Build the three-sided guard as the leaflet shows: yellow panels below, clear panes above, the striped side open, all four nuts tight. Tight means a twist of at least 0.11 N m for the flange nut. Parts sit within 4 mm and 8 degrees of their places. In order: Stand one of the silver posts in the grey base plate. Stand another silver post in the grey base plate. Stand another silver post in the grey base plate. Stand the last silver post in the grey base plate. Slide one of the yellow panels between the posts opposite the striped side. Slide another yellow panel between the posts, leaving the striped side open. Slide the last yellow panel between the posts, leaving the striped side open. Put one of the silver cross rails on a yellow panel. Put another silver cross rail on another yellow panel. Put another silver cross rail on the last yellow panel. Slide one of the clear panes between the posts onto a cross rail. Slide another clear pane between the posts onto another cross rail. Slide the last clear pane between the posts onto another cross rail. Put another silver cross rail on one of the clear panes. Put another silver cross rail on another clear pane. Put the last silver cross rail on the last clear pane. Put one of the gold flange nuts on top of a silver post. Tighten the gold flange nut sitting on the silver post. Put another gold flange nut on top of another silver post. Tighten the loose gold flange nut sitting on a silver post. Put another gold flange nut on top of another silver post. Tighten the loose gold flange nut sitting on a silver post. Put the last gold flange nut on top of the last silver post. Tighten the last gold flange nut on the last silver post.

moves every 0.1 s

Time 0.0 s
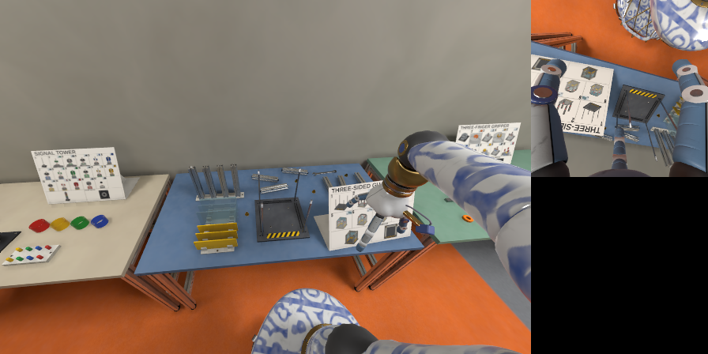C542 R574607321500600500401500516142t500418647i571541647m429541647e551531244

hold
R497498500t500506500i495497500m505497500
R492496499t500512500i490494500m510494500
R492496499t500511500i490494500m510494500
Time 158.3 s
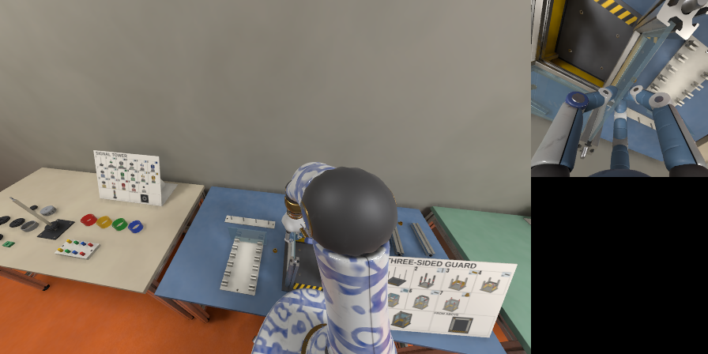C542 R527657340507600497401507515001t500489646i507505644m495505646e521537283

R500510500
R500508500
R500504500
hold
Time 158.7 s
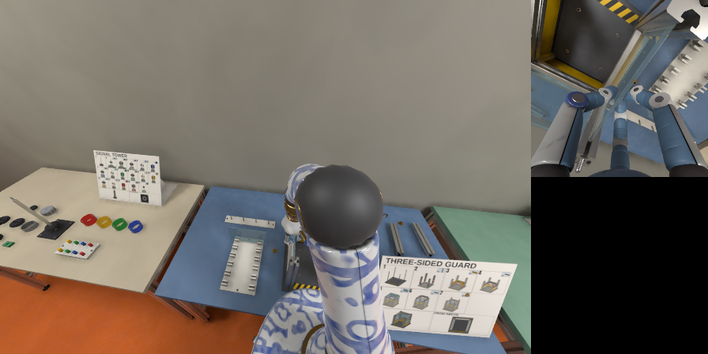C542 R527660340506600498401507515001t500489646i507505644m495505646e520539285

hold
Rt500507497i494496497m507495496
R500499500t500501500i499500500m501500500
Rt500499500i501500500m499500500
R500497500t500499499i501501499m499500499
R500487500t500498499i502501499m498500499
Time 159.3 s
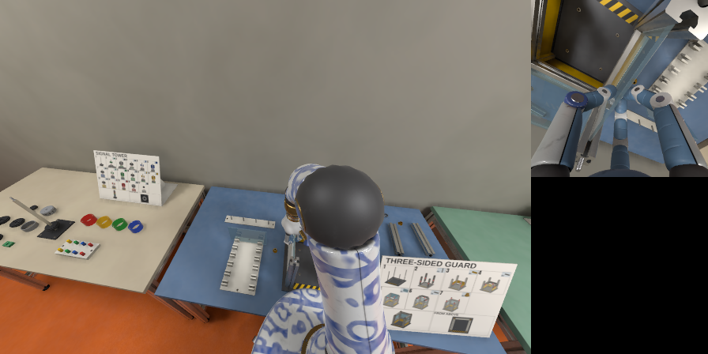C542 R527659340506600498401507515005t500487647i508506644m494506646e520538285

R497477501500503500500t500502499i499499499m501499499
R482477508501514501500t500496500i504502501m496502500
R466485517501526501500t500491500i509505502m489505501
R456500521500535501500t500491500i509505502e469514511
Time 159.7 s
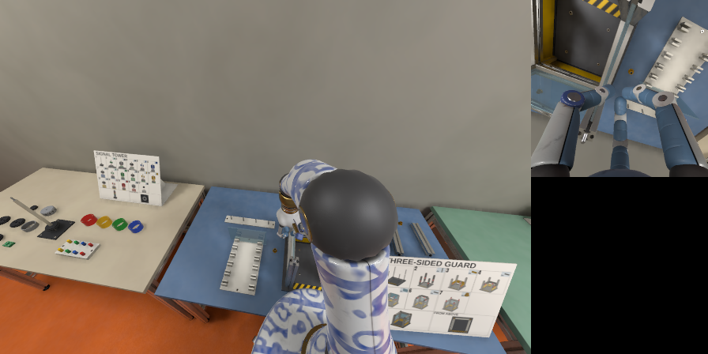C542 R520651344505600498406506534013t500483647i512508645m490507646e519537282

R455512521501539501500t500495500m491504501e462520516
R458518520502541501500i503501501e463522516
R460520519502542502500i502500501e466523514
R460521519502543502500m499500500e466525512
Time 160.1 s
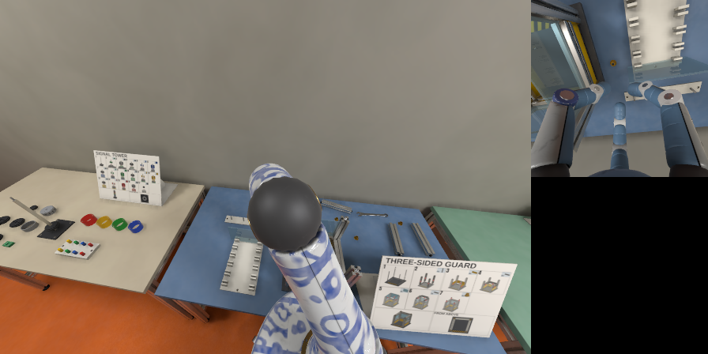C542 R502657352503600497441504581027t500478647i518511646m481511647e503547288

R460521519503543501500e466528510
R459522519503541501500e467530508
R460523519503538501500e469532508
R468522515502529501500e476528508
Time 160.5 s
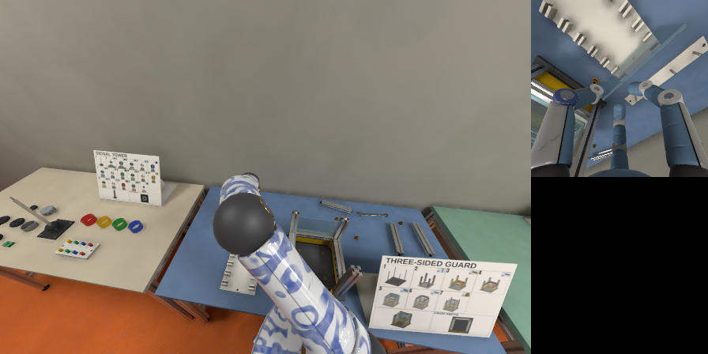C542 R484666360502600499497501600027t500478647i519511647m481511647e489560292

R480520510502519501500e484521506
R491512505501509501500
hold
hold
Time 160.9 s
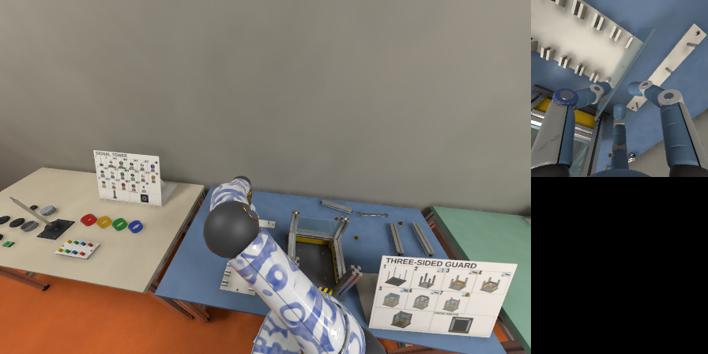C542 R479672363501600500515500599027t500478647i519511647m481511647e484566294

hold
hold
R501506500501500500500
R501513500t500503500i497499500m503498500
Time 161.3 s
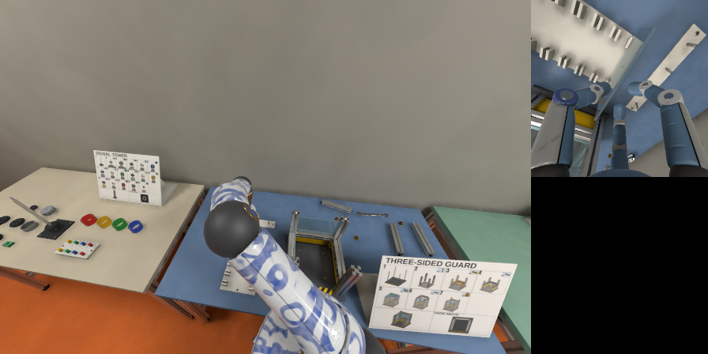C542 R479673363501600501514499599027t500478647i519511647m481511647e484566294

R501517500501501500500t500505500i495497500m504497500
R500519500t500505500m504497500
R500517499t500505500i495497500m505497500
R500513500t500505500i495497500m505497500
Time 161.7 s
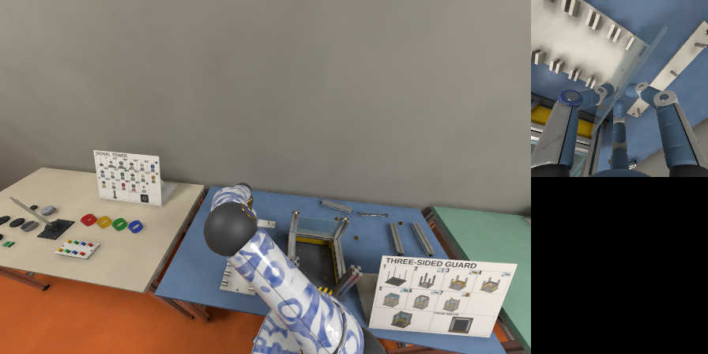C542 R479680363501600501515498599017t500483647i514508647m485508647e483569296

R500508499t500505500i495497500m505497500
Rt500505500i495497500m505497500
Rt500505500i495497500m505497500
Rt500500499i499499499m506497499
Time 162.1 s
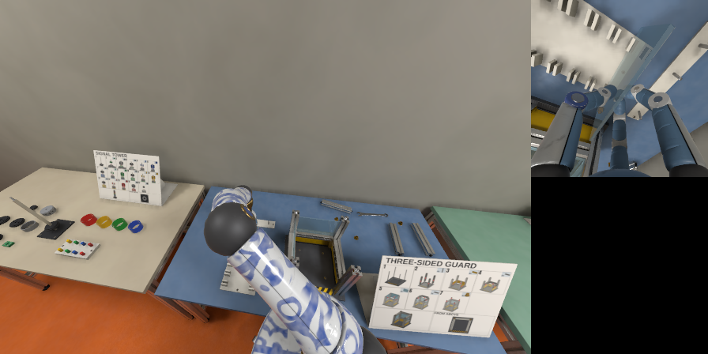C542 R479682363501600502515498599007t500488647i509506648m490506648e483570297

Rt500499499m506496499
Rt500506498i494496497m505496497
Rt500512496i488493494m510493493
Rt500516492i483490489m515490488
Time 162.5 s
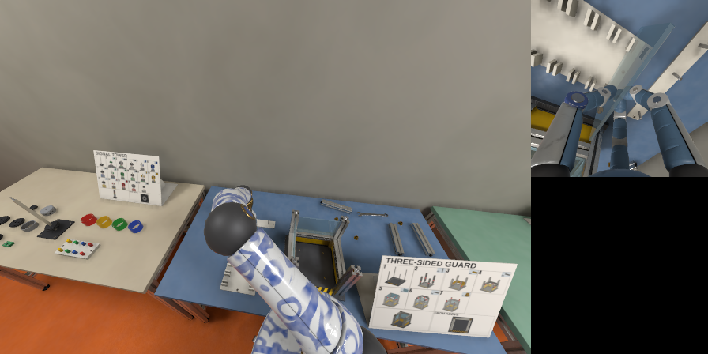C542 R479682363501600502515498599003t500488647i507505647m494505647e483570296

Rt500515492i484489489m516489488
R501498501
R501491501
R500484500
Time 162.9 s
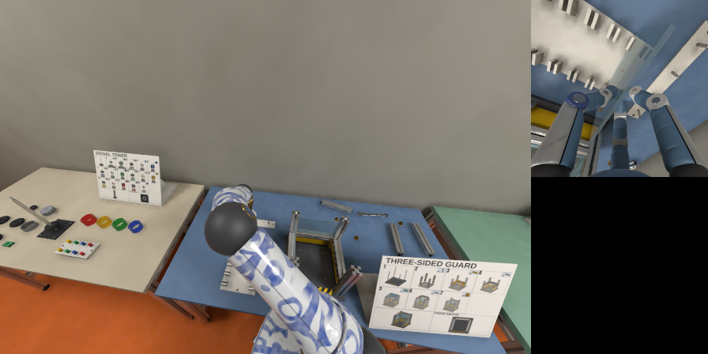C542 R479680363501600502515498599001t500489647i506505646m494505646e483570296

R500481499
R500482499
R500488500
hold
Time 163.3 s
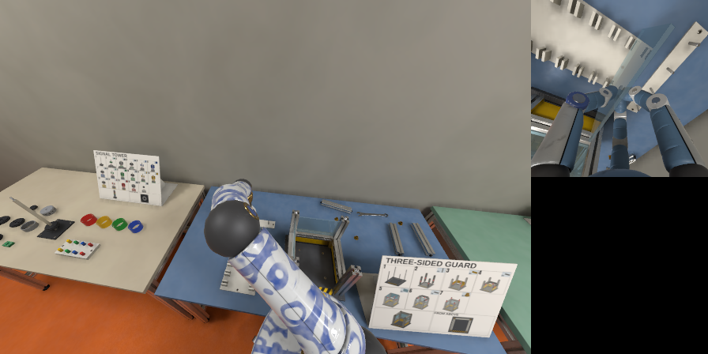C542 R479674363501600502515498599001t500489647i506505646m494505646e484566294

hold
hold
R500487500500498500500
R500473500500496501500e505488492
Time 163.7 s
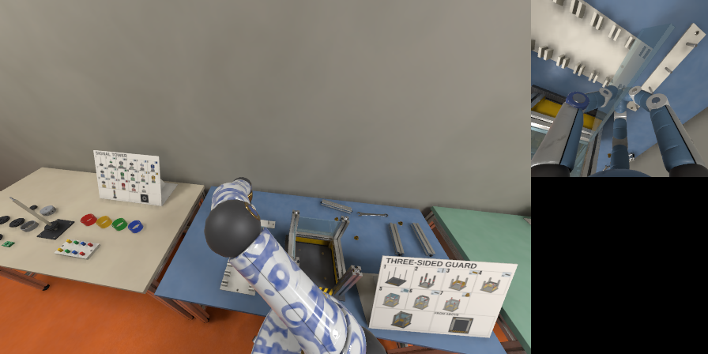C542 R479671363501600502513498599001t500489647i506505646m494505646e485565293

R501460500500493501500e508482489
R501451500499491500500
R500447500499490500500
R501446500499490500500
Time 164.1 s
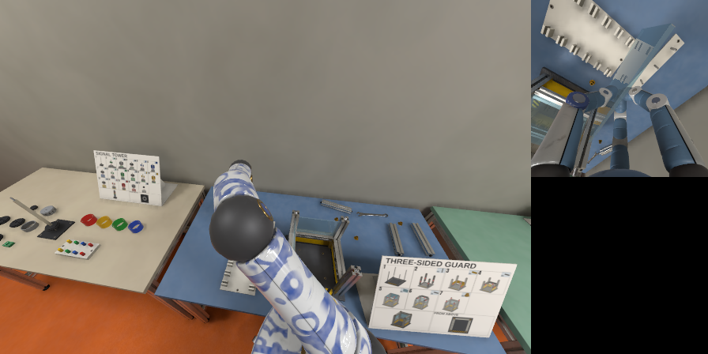C542 R479651363500600501500499600001t500489647i506505646m494505646e490557288

R503446499499488500500
R507447498499487500500e518482490
R513450496499485501500e519483490
R518453494499483501500
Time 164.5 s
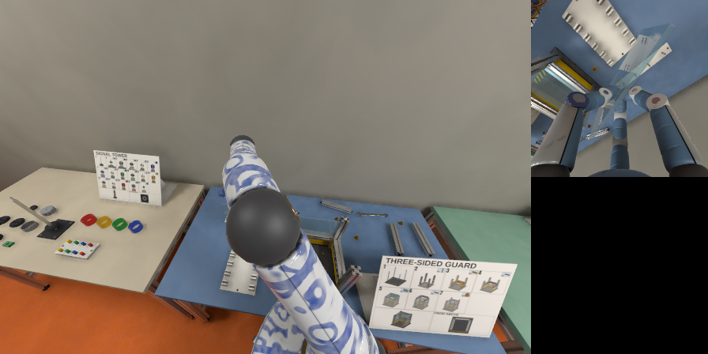C542 R483629362498600500480499598001t500489647i506505646m494505646e498548284

R524460493499482500500
R529467492499481500500
R533475490499481500500
R538480488499481500500
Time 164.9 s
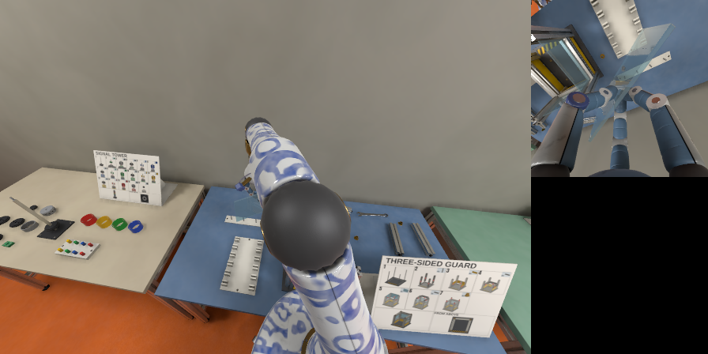C542 R495616358498600499454500589001t500489647i506505646m494505646e510540280

R542487488499482500500
R545492487498482500500
R547496486498481500500
R549498485499481499500
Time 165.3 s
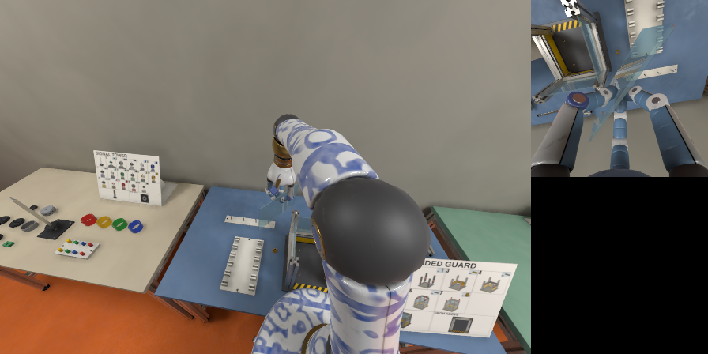C542 R514613352497600497432501573001t500489647i506505646m494505646e522535275

R551500485499481499500
R551501485499482500500
R552501485499482500500
R552501484499482499500
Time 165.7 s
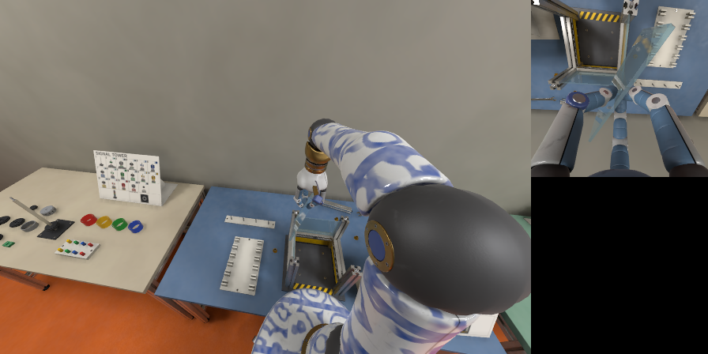C542 R536613345498600495415501553001t500489647i506505646m494505646e534532270

R551501484499483499500
R551501485499484499500
R552500485499485499500
R552501485499485499500
